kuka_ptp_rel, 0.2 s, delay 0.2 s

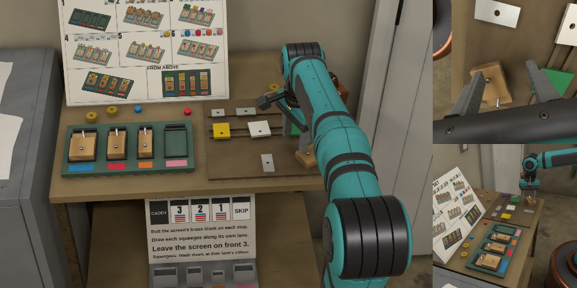R joints 17 -14 117 0 76 65, 487 -131 60, 0 0 -100, 99 14 0, 57. Camera -591 485 1211, 68 -26 -69, -37 -93 -1

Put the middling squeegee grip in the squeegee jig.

PTP_REL {A1 2.41, A2 -0.27, A3 0.96, A4 -0.37, A5 -0.84, A6 -2.52}
